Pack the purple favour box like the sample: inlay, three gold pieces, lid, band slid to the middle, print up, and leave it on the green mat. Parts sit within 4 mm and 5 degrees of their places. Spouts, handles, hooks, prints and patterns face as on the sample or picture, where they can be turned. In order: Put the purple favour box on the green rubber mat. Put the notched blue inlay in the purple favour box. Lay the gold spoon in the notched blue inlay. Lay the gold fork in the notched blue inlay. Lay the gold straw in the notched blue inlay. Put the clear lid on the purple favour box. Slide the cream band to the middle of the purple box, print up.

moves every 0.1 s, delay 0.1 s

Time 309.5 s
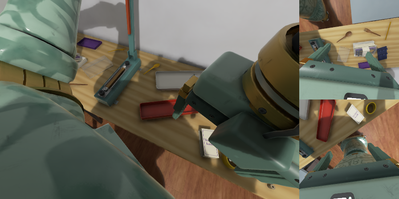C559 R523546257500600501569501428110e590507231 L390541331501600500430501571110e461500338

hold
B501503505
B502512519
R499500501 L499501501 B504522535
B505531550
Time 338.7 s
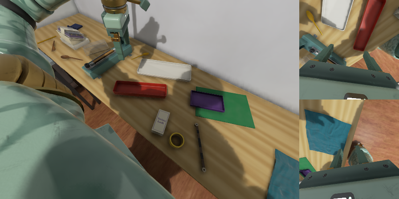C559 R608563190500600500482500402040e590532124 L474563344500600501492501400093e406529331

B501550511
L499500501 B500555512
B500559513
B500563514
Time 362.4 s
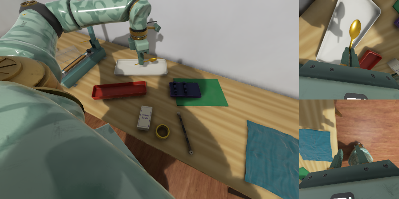C559 R608563190500600500482500402040e590532124 L493587353500600500530500405005e422537340

L543499475500508500500
L543500475500508499500
L543500475500508499500
L544500475500509499500
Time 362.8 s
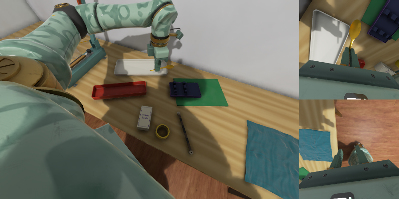C559 R608562190500600500482500402040e590532124 L512588342500600500518500402005e441539344

L543501475500510499500
L540506476500510500500
L535511479500508500500
L526512485500506499500
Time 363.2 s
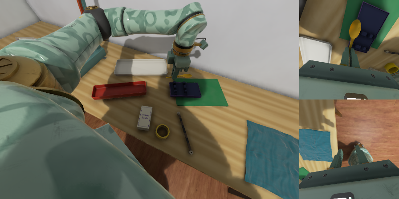C559 R608563190500600500482500402040e590532124 L531590332499600500504500400005e461542344

L516510491500504499500
L507506495500502499500
hold
hold
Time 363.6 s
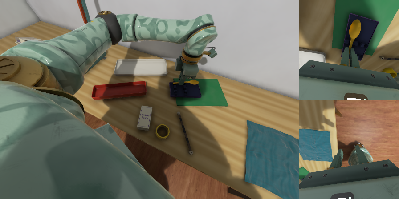C559 R608563190500600500482500402040e590532124 L535593329500600500500500400005e465543343

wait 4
L499500500
L498502501
L498504501
L498505500
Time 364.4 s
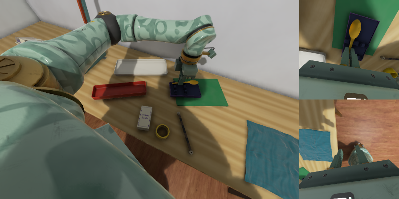C559 R608563190500600500482500402040e590532124 L535594330501600500500500400005e464544343

L499505500
L500504500
L500504499
L499505499
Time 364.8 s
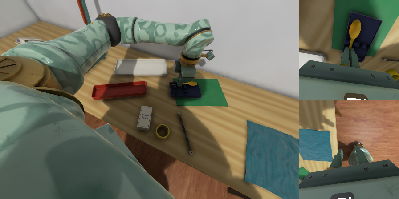C559 R608563190500600500482500402040e590532124 L535597330500600500500500400005e464545343

L499505500
L500504500
L500504500
L499505499
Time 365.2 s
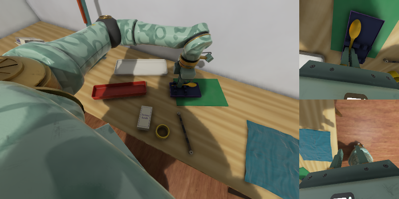C559 R608563190500600500482500402040e590532124 L535599330500600500500500400005e464546343

L499499500
hold
hold
hold
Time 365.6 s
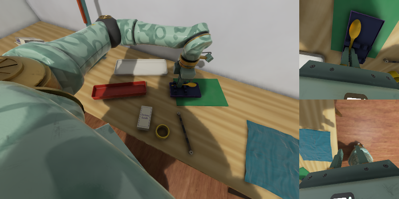C559 R608563190500600500482500402040e590532124 L534598330500600500500500400005e464546343

hold
hold
L500500499500500500510
L500500499500500500505
hold
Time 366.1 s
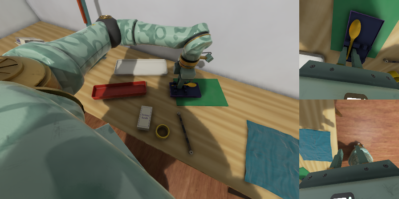C559 R608563190500600500482500402040e590532124 L535599330500600500500500400013e464546343

hold
L499496500
L499487500
L497479501500498500500
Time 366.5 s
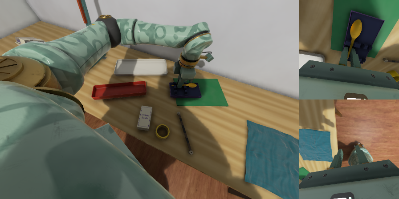C559 R608563190500600500482500402040e590532124 L534596330500600500500500400010e464545343

L491474502500493500500
L481476504500488500514
L466482507500485501500
L455488510500484501500
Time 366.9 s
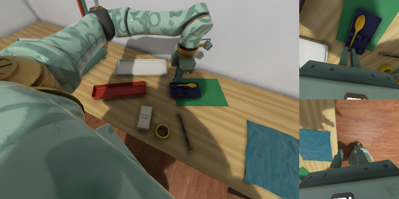C559 R608563190500600500482500402040e590532124 L526587332500600500516500401024e455540345

L452489511500483500500
L452489510500482500500
L452489510500482501500
L452490510499482501500
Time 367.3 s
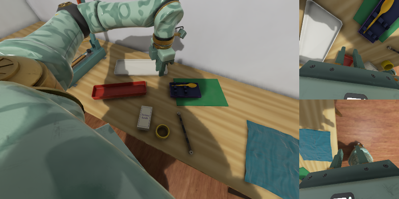C559 R608563190500600500482500402040e590532124 L504582336501600501542500409024e434538343

L452490511499483501500
L452489511500483501500
L452490511500482501500
L451490510500482501500
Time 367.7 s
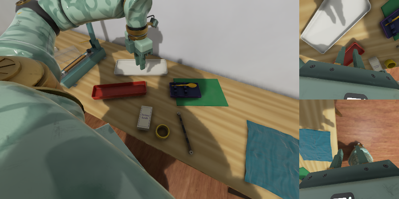C559 R608563190500600500482500402040e590532124 L483578341500600500565500424024e412534335

L451489509500483500500
L452489507500483500500
L453490504500483501500
L454490499500483501500
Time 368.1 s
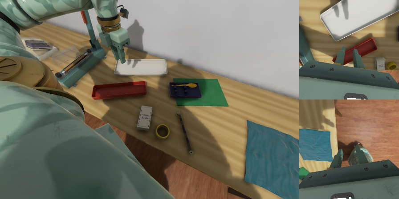C559 R608563190500600500482500402040e590532124 L462573343501600500583500444024e394528321

L458490494500484501500
L465491491500486501500e476497468
L474494492500490500500
L483496494499493500500
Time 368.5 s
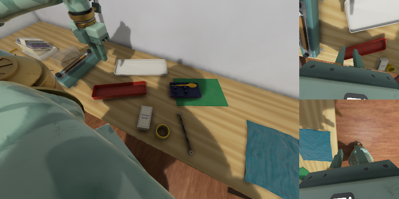C559 R608563190500600500482500402040e590532124 L446570340501600500593499462024e384526306

hold
hold
L500500500
hold
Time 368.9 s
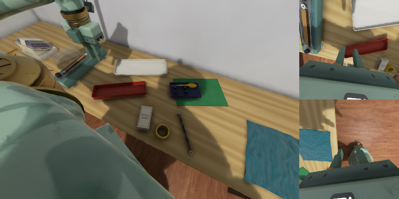C559 R608563190500600500482500402040e590532124 L444569339501600499594499465024e383526304

B500502502
B501511509
B501524520
L498501502500500500500 B502537532
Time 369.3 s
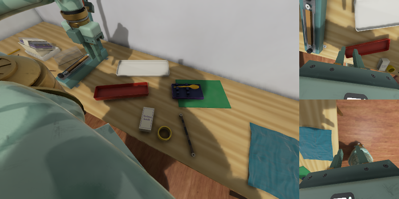C559 R608563190500600500482500402040e589532125 L444569339500600499594500465024e382526305

B502548541
B502555547
B501557549
B501557549
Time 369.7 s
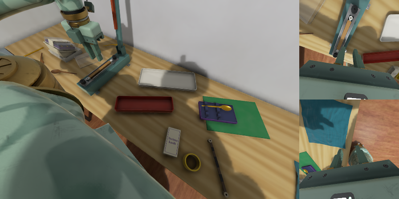C559 R608563190500600500482500402040e590532124 L444569339500600499594500465024e383526304

L499500499 B502552544
B502544537
B501533529
B501520518
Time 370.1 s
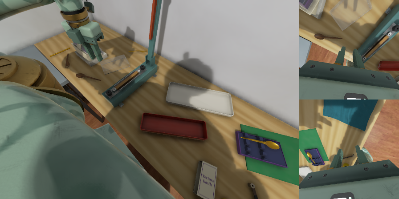C560 R608562190500600500482500402040e590532124 L444570339500600499594499465024e383526304

hold
hold
hold
hold
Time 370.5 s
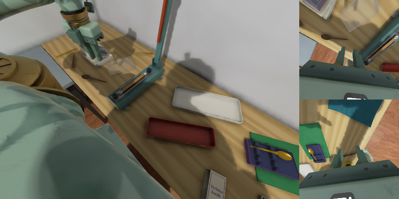C559 R608563190500600500482500402040e590532124 L444569339500600500594500465024e382526305

hold
hold
L503501503500496500500
L506503509500492500500
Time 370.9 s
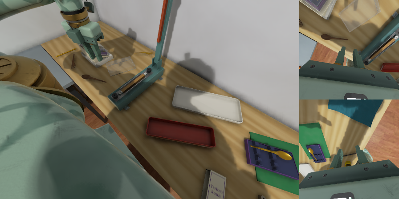C559 R608563190500600500482500402040e590532124 L445570340500600499594500467024e383526305

L509505514500488500500
L511507517500484500500
L513508520501482500500
L514508521501481501500
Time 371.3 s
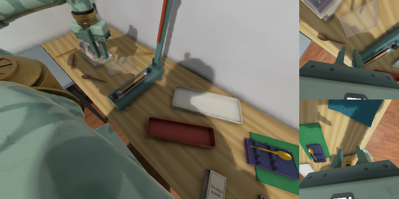C559 R608563190500600500482500402040e590532124 L450573347500600499599500489024e388527313

L514508520500481501500
L514507520501481500500
L514507521501481500500
L513508520501482500500
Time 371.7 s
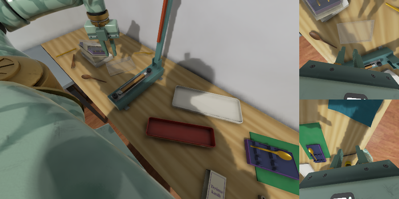C559 R608563190500600500482500402040e590532124 L456576357500600499598500519024e395529321

L513508520501482500500
L514507520501482500500
L514508521501481500500
L513508521501481500500
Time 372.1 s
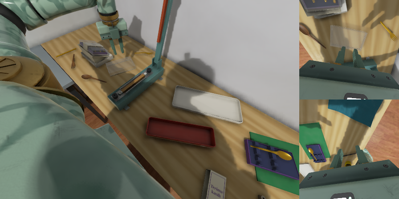C559 R608563190500600500482500402040e590532124 L462580366500600500589500546024e402531328

L514507520500482500500
L514507520500482500500
L514508521501481501500
L514508521501481501500
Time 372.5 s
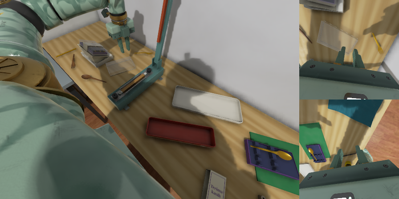C559 R608563190500600500482500402040e590532124 L468583376500600499571501570024e411534334

L515509522501482500500e522503512
L516510524501482500500
L515510523501481500500
L514511520501481500500
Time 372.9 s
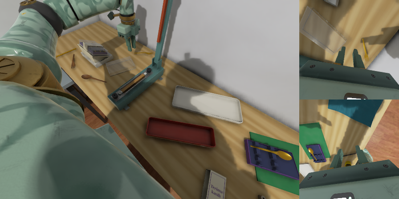C559 R608563190500600500482500402040e590532124 L475588386500600499548501588024e421536339

L513510518501482500500
L511511516501482500500
L509511514501482500500
L508510513501483500500
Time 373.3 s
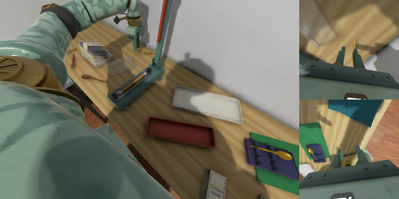C559 R608563190500600500482500402040e590532124 L480593394500600499522501598024e430539342

L507509510501488500500
L505507506500492500500
L502503503500496500500
hold
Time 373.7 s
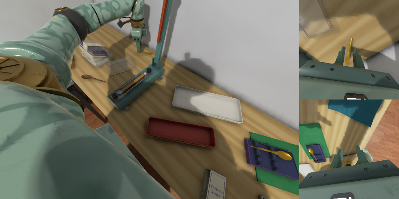C559 R608563190500600500482500402040e590532124 L482596397500600499508501600024e435541343

hold
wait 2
L500506501501498500496
L500512502501497500500
L500513501500498500495
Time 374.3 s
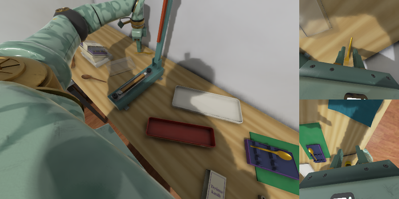C559 R608563190500600500482500402040e590532124 L482598397500600500506500600020e435543343

L500510501
L500506500
hold
hold
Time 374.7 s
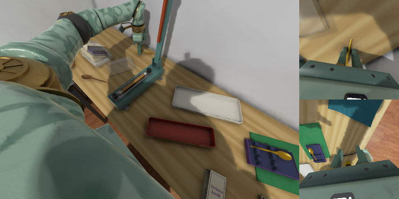C559 R608563190500600500482500402040e590532124 L482602398500600500505500600016e436544343

L499499499500500500495
hold
L500499500500500500497
hold
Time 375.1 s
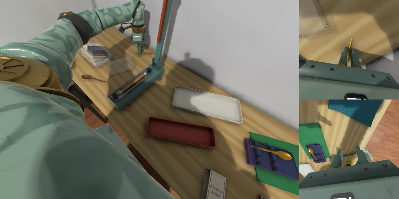C559 R608563190500600500482500402040e590532124 L482602398500600500505500600006e436544343

L500499500500500500497
hold
hold
L500500499501500500505
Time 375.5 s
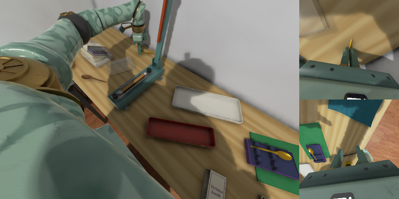C559 R608563190500600500482500402040e590532124 L482602398500600500505500600005e436544343

hold
L499499500
hold
hold
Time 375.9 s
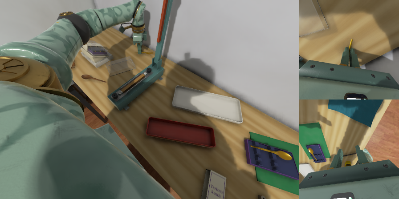C559 R608563190500600500482500402040e590532124 L482602398500600501505499600005e436544343

hold
L500489500
L499478498
L494470486499501499500
L487467474
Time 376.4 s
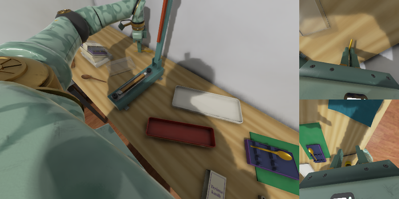C559 R608563190500600500482500402040e590532124 L482596397500600501505499600005e432540342

L482471463499502500500
L480477456
L478482454499501500500
L477484453499502500500
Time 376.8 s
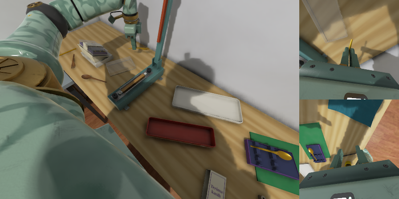C559 R608563190500600500482500402040e590532124 L475584380500600501507499600005e414535336

L477485452
L478485452498501500500
L478485453498502500500
L479487457
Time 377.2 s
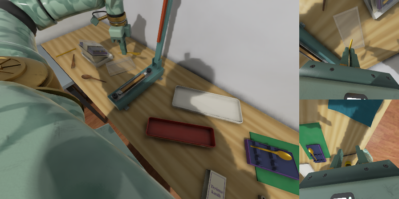C559 R608563190500600500482500402040e590532124 L465578359500600501510499600005e399530326

L484490466499501500500
L490493477
L495496489
hold
